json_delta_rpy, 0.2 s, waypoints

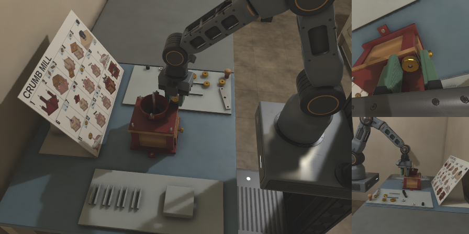R 466 -14 123, 0 0 -100, -98 19 0, 31. Base. Camera 398 614 782, 7 -64 -77, -99 -12 2

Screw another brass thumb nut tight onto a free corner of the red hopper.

{"arm": {"position": {"x": 0.0, "y": 0.0, "z": 6.0}, "rotation": {"roll": 0.2, "pitch": -0.1, "yaw": 0.3}, "grip": 0.31}, "base": {"forward": 0.1, "left": 0.0, "turn_left": 0.0}}
